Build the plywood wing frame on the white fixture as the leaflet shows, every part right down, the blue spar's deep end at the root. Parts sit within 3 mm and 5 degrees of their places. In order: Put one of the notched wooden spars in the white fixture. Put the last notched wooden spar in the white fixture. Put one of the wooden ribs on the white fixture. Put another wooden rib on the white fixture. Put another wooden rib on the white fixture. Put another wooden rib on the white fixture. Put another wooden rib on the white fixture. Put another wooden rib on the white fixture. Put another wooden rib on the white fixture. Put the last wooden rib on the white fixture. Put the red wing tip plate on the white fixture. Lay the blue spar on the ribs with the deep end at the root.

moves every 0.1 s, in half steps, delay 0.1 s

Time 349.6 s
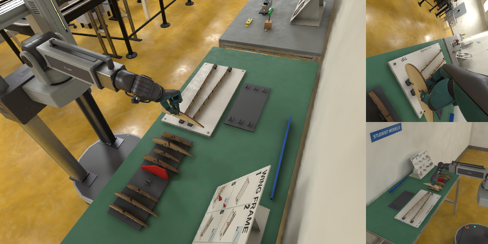C548 R472667425534592481528510595001t517540621i523559622m507554623r492529565l483531557e429615419

R552508596
R552508596502498500500t498513495i500495498r500500498
R554508596
R554508598502500500500
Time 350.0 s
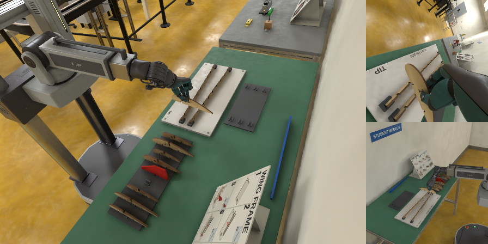C548 R482669443533592481528510595001t516540621i523559622m507554623r492529565l483531557e438616436

R554508598
R552508594
R554508596502500500500
R554508598
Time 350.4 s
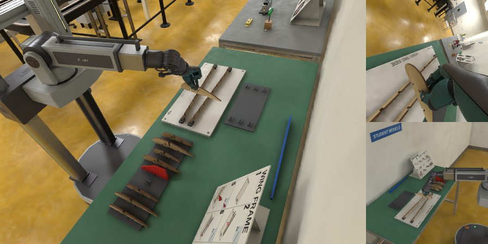C548 R494671467532593481528510596001t516540621i523559622m507554623r492529564l483531557e449617453

R554510596
R552510596
R552508596502500500500
R554508596
